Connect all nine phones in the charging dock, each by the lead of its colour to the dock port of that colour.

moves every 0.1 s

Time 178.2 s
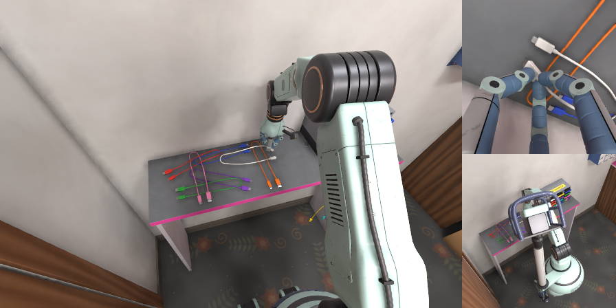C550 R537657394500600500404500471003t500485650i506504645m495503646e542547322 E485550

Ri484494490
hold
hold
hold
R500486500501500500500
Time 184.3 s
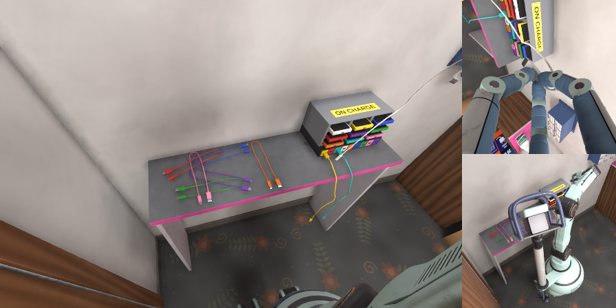C550 R623554353495576564544444570003t500485650i506504645m495503646e554510264 E485550

R518532495502521520500
R512535497501520521500
R508536498501520521500
R505537498501519522500
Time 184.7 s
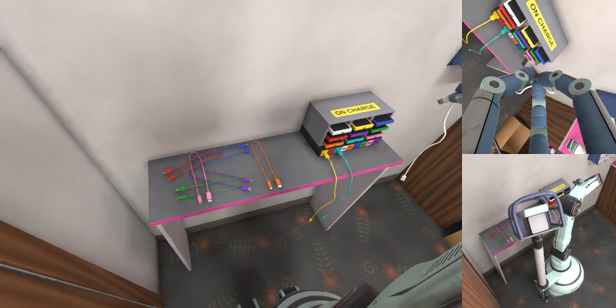C550 R628569352491573568578463550003t500485650i506504645m495503646e559511266 E485550

R503537498500519522500
R501538499499519522500
R500538500499519523500
R500539500499519523500
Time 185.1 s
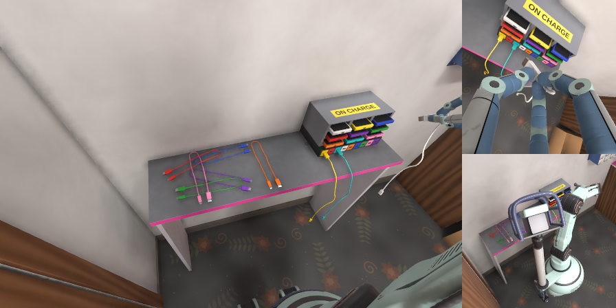C550 R629586352486569571597494525003t500485650i506504645m495503646e565512269 E485550

R500539500498519522500
R499540500498519522500
R499540501497519522500
R499540502496519522500
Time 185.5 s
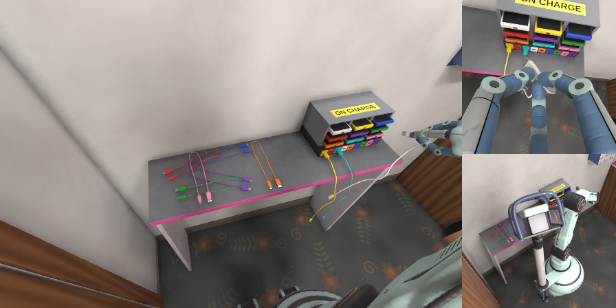C550 R628603352484567573596528496003t500485650i506504645m495503646e573515273 E485550

R499541502496519522500
R499543502496519521500
R499544503495519521500
R498547504494520522500
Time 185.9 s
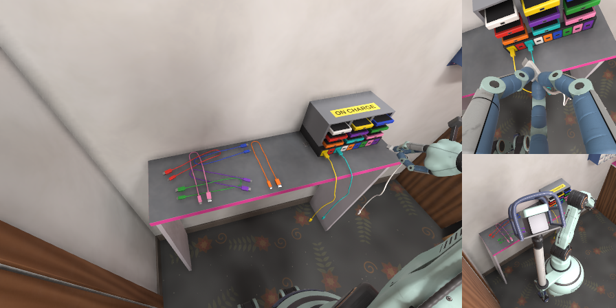C550 R628623354483566573576556467003t500485650i506504645m495503646e582520280 E485550

R498549506493519521500
R497552510493518520500
R496553516493518520500
R493551526493516518500
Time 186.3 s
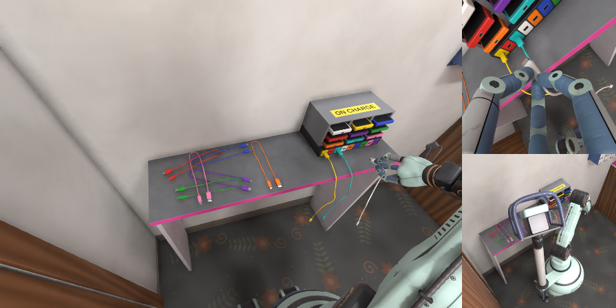C550 R626646360481568571542571444003t500484650i505504645m494502646e593531290 E485550

R491545534495512515500
R489536538497508510500
R490527539499506507500
R491516534
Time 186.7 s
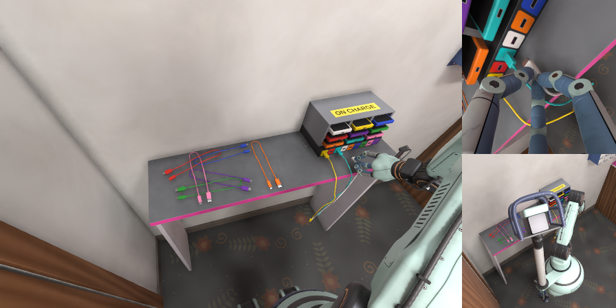C550 R622661376478568570524573437003t500484650i505504645m494502646e597545303 E485550

R493509526
R496504515500500499500
hold
hold
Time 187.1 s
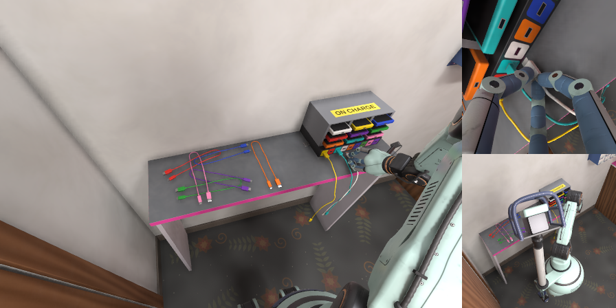C550 R620662381479568570525573436003t500484650i505504645m494502646e596548307 E485550

hold
hold
hold
hold
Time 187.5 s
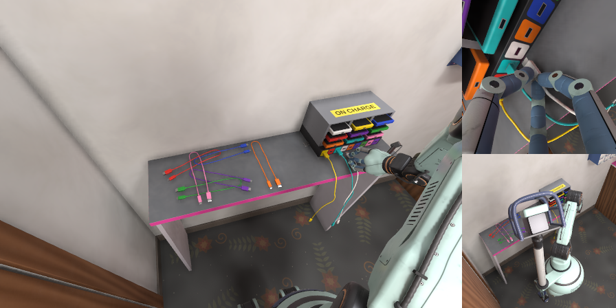C550 R621662381479568570525573437003t500484650i505504645m494502646e596548307 E485550

hold
hold
hold
hold
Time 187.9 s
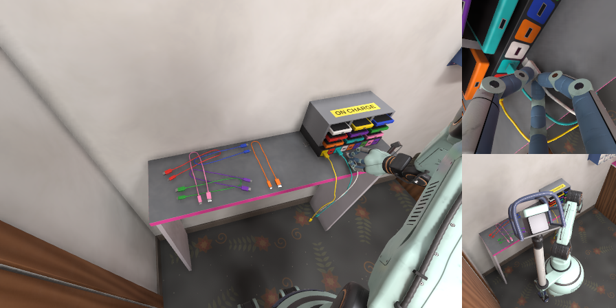C550 R621662381479568570525573437003t500484650i505504645m494502646e596548307 E485550

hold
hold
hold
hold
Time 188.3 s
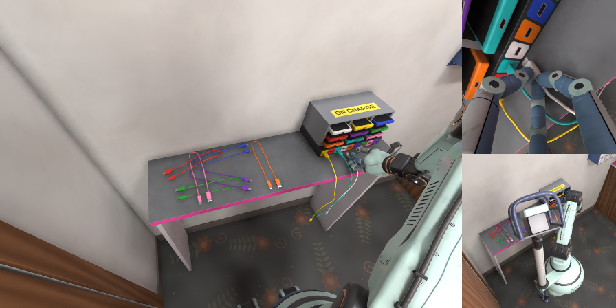C550 R621662381479568570525573437003t500484650i505504645m494502646e596548307 E485550

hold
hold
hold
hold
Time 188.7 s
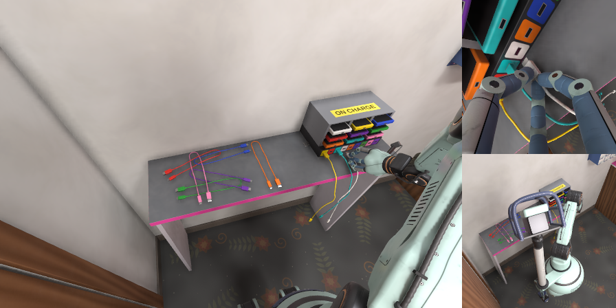C550 R621662381479568570525573437003t500484650i505504645m494502646e596548307 E485550

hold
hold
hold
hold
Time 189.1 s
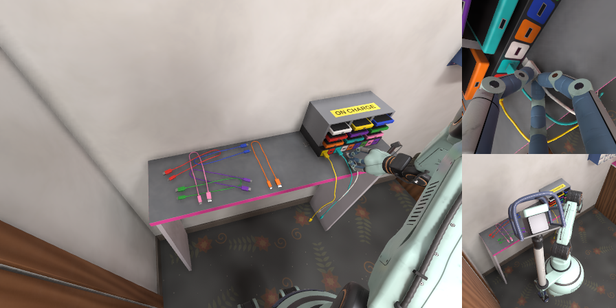C550 R621662381479568570525573437003t500484650i505504645m494502646e596548307 E485550

R500500501501500500500
R499501502506500498500
R499502503510500497500
R500502504508500498500
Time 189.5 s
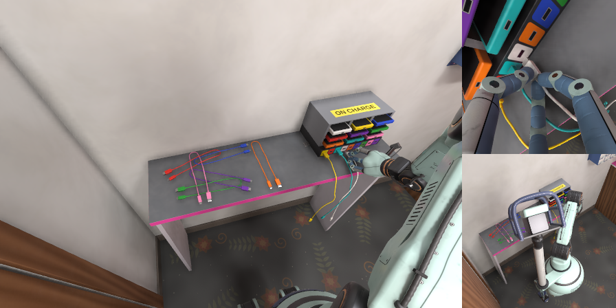C550 R620662383481562576527578444003t500484650i505504645m494502646e597549308 E485550

R500501503503500499500
R499500502
hold
hold
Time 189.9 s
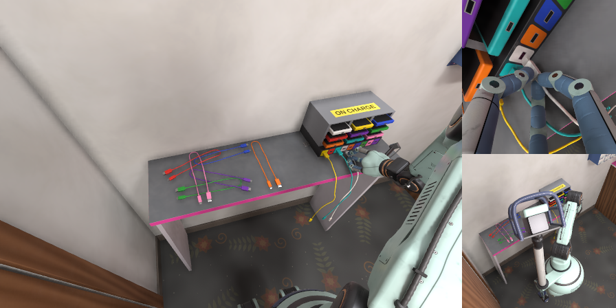C550 R620662383481561577527579445003t500484650i505504645m494502646e597550308 E485550

hold
hold
hold
hold
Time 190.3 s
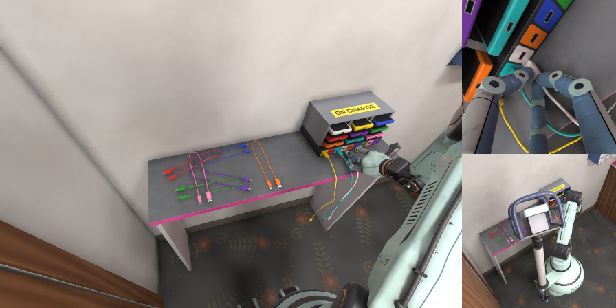C550 R620662383481561577527579445003t500484650i505504645m494502646e597550308 E485550

hold
hold
hold
hold
